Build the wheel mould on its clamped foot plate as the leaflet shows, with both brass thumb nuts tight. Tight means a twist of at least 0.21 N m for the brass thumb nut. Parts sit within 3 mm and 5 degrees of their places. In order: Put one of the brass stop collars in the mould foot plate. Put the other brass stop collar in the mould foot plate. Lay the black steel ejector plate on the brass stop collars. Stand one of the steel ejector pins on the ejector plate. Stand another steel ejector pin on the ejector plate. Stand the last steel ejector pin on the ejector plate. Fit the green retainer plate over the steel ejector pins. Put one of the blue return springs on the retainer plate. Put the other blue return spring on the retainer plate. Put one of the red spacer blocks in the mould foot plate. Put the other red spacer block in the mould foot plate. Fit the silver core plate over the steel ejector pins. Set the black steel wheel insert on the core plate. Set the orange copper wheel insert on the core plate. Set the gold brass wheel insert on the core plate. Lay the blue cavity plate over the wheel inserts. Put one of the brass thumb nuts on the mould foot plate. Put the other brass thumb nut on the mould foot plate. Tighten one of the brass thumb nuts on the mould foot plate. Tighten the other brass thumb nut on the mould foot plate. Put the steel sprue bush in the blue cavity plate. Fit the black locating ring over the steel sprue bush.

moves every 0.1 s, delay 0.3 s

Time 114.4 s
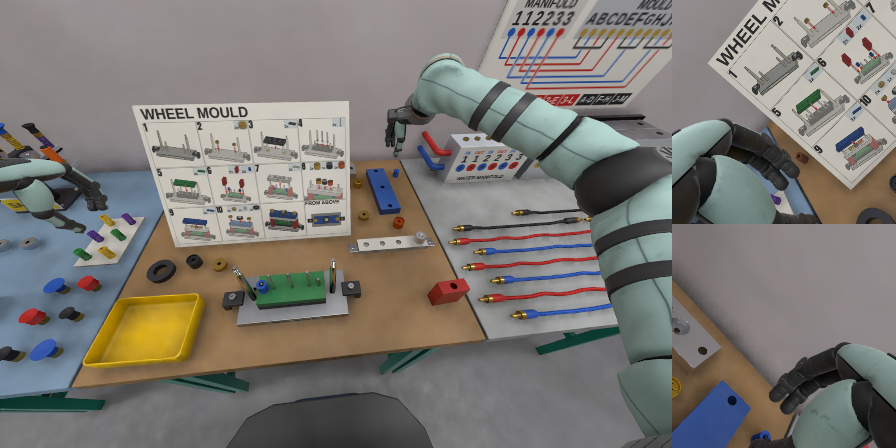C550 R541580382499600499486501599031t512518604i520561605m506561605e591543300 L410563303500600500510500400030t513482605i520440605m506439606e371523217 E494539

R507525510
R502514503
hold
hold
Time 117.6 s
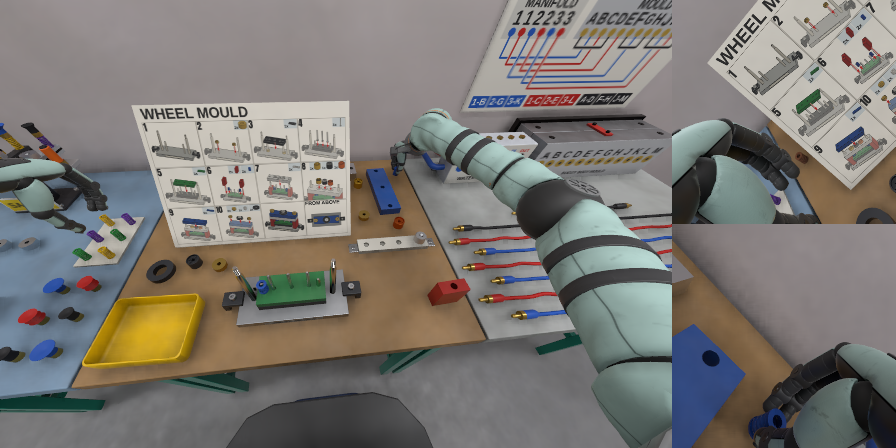C550 R550604394501600501490500600011t513526604i520549605m506551605e582557302 L410563303500600499510499400030t513482605i520440605m506439606e371523217 E494539

R477474456t500509498
R475477455m500495498
R475479455
R475480454
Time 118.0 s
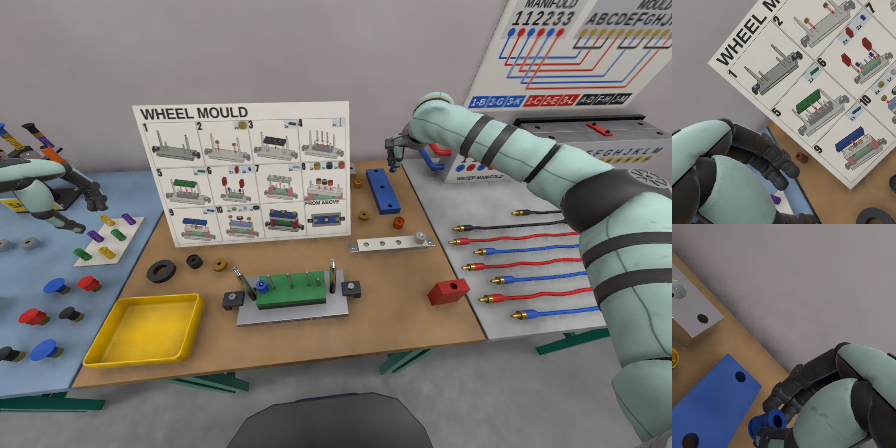C550 R541590377501600502490498600011t513527604i520549605m505550605e595548298 L410563303500600500510500400030t513482605i520440605m506439606e371523218 E494539

R475480454
R475481454
R474481453
R475481454
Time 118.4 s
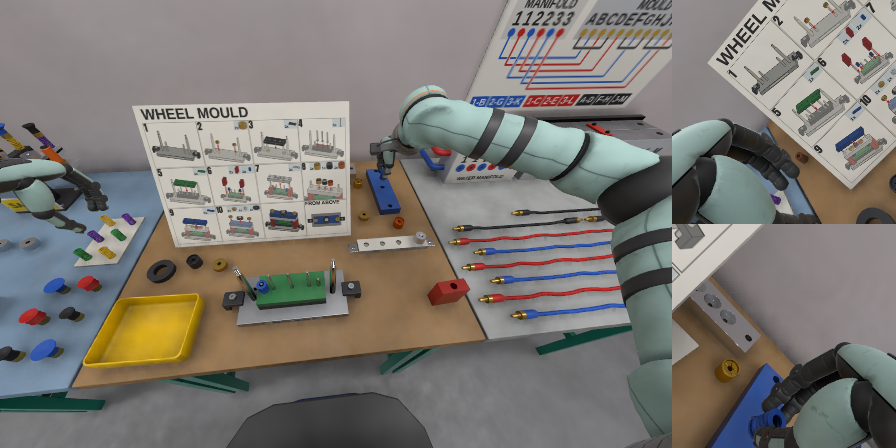C550 R531583360501600502490498600010t513527605i521549605m505550605e598543296 L410563303500600499510499400030t513482605i520440605m506439606e371523218 E494539

R475481454
R474481454
R474481454
R475482453
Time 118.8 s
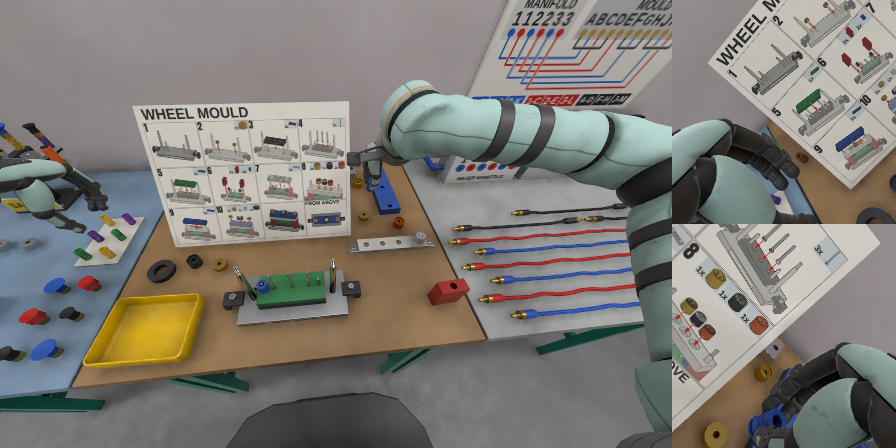C550 R520575340500600502490498600010t513527605i521549605m505550605e596535297 L410563303500600499510499400030t513482605i520440605m506439606e371523218 E494539

R474485453
R474491453
R475497454
R479507459
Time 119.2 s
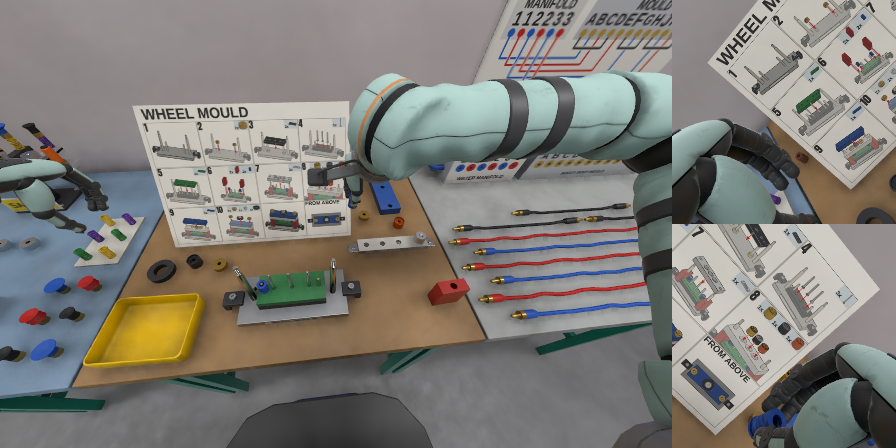C550 R509568320500600502490499600010t513527605i521549605m505550605e588524298 L410563303500600499510499400030t513482605i520440605m506439606e371523218 E494539

R483516466
R487527475
R491535482e474516510
R496535489e481522511
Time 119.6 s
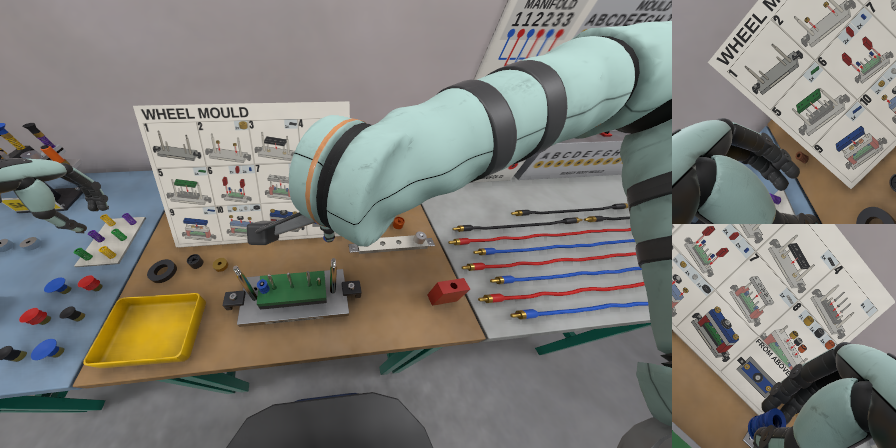C550 R498570302501600501490499600010t513527605i521549605m505550605e573513299 L410563304500600500510500400030t513482605i520440605m506439606e371523218 E494539

R499529495e490522509
R500516498
R501504498
hold
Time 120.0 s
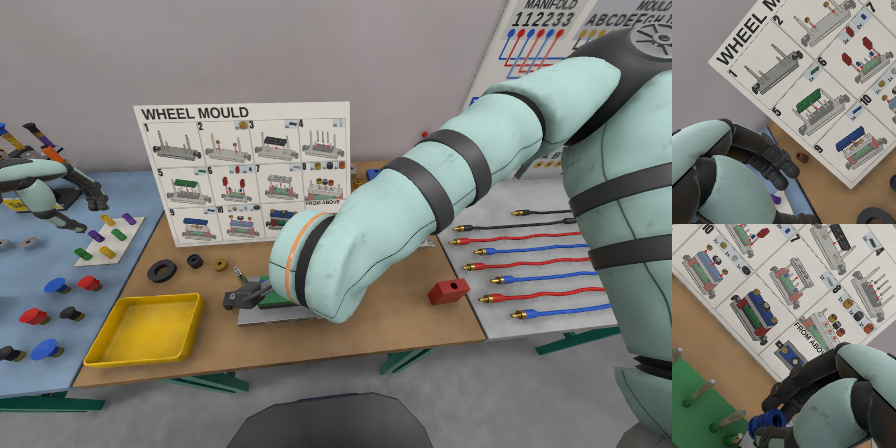C550 R495585295501600501490499600010t513527605i521549605m505550605e562518302 L410563304500600499510499400030t513482605i520440605m506439606e371522218 E494539

hold
R501500500501500498500m500494497
R501502501502500497500
R501504500502499497500
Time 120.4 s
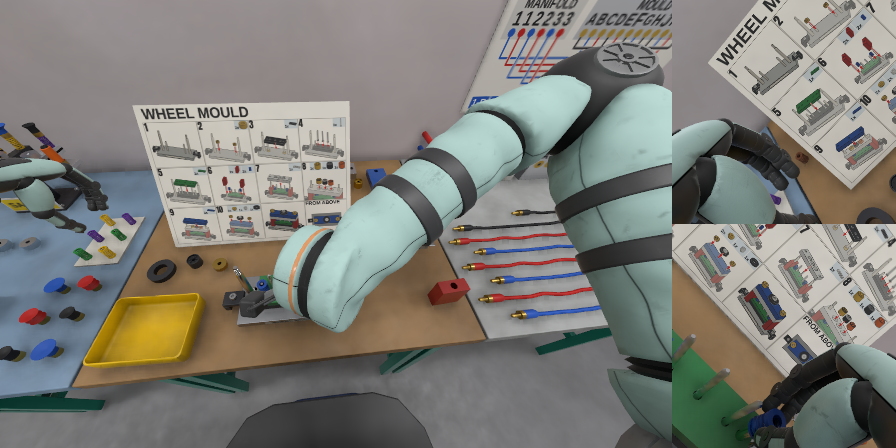C550 R494587295500600501490499600010t513527605i521549605m505550605e560521303 L410563303500600500510500400030t513482605i520440605m506439606e371523218 E494539

R501505499
R501506499
R501507499
R501507499
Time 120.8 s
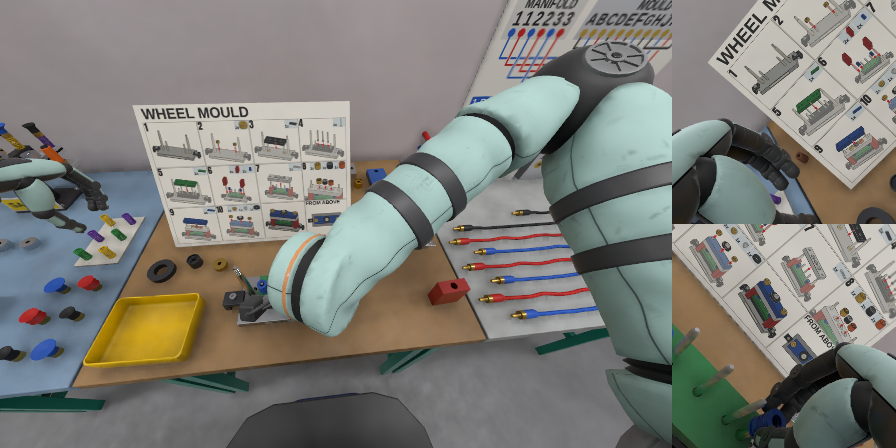C550 R495590295504600503489498599010t513527605i521549605m506550605e557521303 L410563303500600500510499400030t513482605i520440605m506439606e371523218 E494539

R501507499
R501506499
R501505499
hold
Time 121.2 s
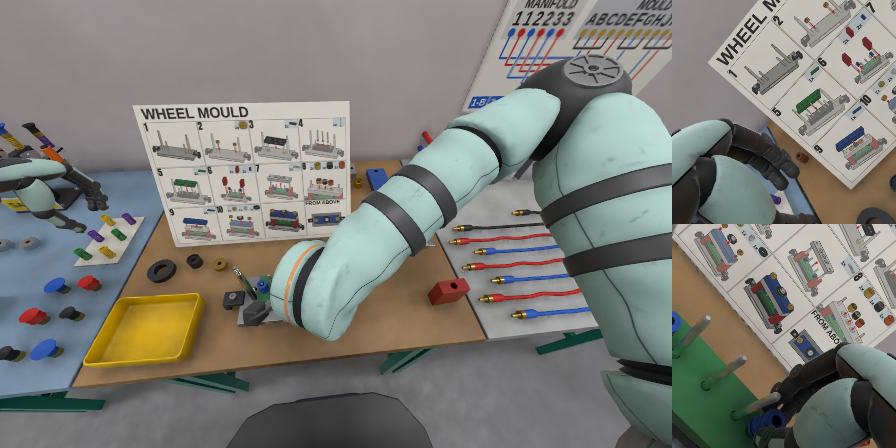C550 R495593295504600503489498599010t513526605i521549605m506550605e556524304 L410563303500600500510500400030t513482605i520440605m506439606e371523218 E494539

R501500499
hold
hold
Rt500506498i499498499m500496498
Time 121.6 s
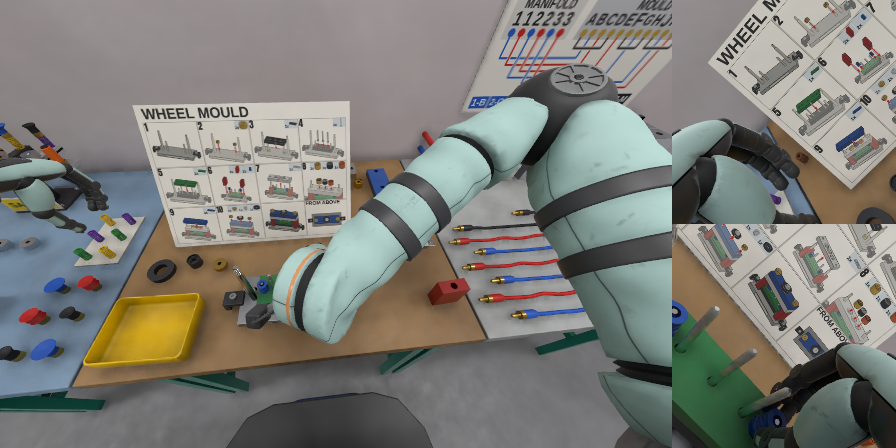C550 R495595295504600503489497599010t513527605i521549605m506550605e556525304 L410563303500600500510500400030t513482605i520440605m506439606e371523218 E494539

Rt500502500i500499500m500499500
Rt500499500i500501500m500501500
Rt500499500i500502500m500501500
Rt500498500i500502500m500502500
Rt500498500i500503500m500502500
Rt500495500i500507500m500506500
Rt500495500i500508500m500506500
Rm500505500
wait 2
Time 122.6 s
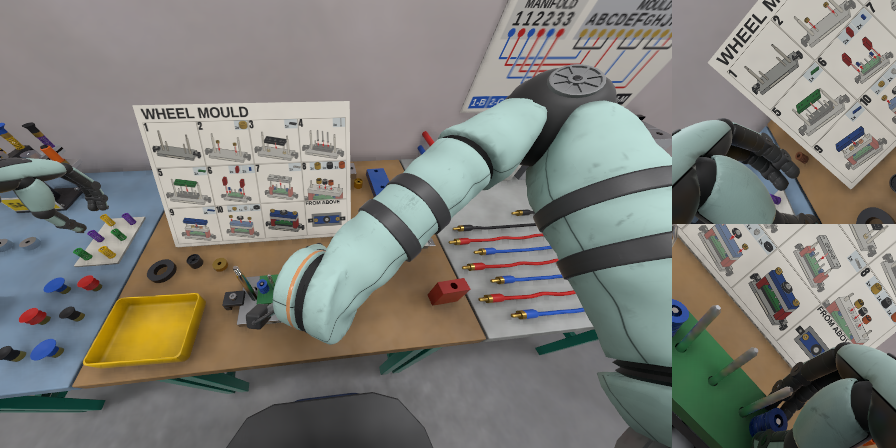C550 R495595295504600503489498599018t513523605i521553605m506554605e556525304 L410563303500600500510500400030t513482605i520440605m506439606e371523218 E494539

hold
R501496499
R501482499500498500500
R501466499500494501500t500499500i499502500m500502500e518485496
R501454498500488501500t500493500i499507500m500507500e526486495
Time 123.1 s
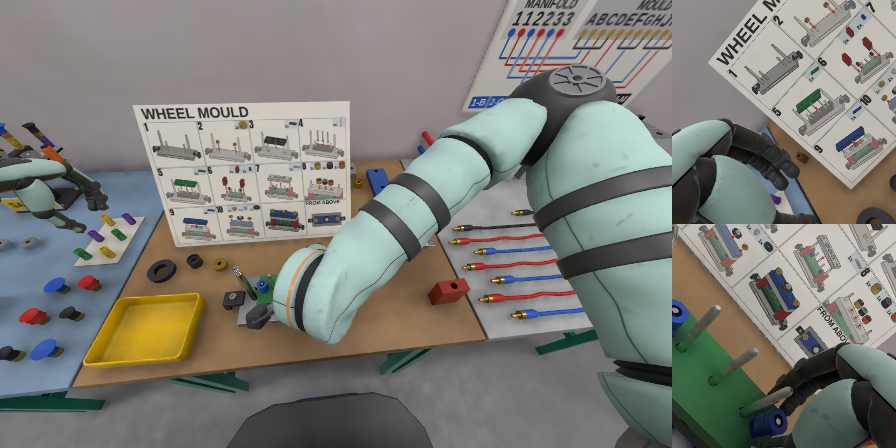C550 R495595295504600503489498599027t512519605i521559605m506559605e556525304 L410563303500600500510500400030t513482605i520440605m506439606e371523218 E494539

R502448499500484500500t500488500i500512500m500513500e531487493
R503446499500482500500t500483500i500516500m500517500e532489492
R504445499499482500500t500485500i500515500m500515500e531493492
R508446499499482501500e534496491
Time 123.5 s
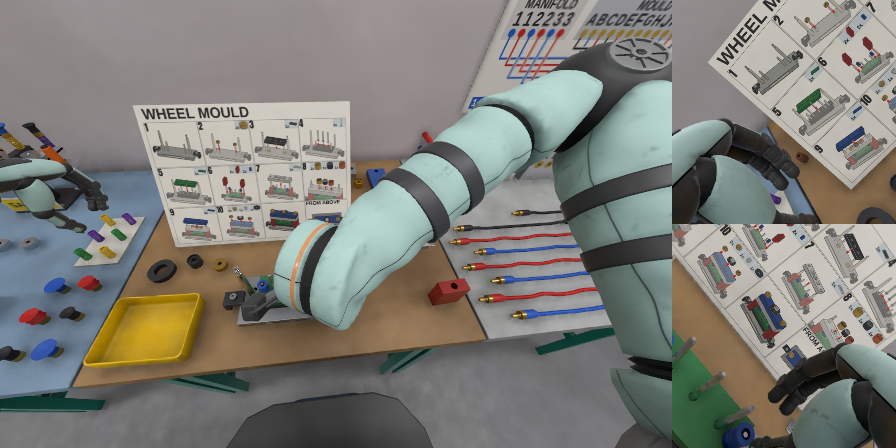C550 R494582295503600503479497598031t512518605i520561606m506561605e563519302 L410563303500600500510500400030t513482605i520440605m506439606e372523218 E494539

R513449499499481501500
R520454499500482500500
R528460499500483500500
R536470499499484500500
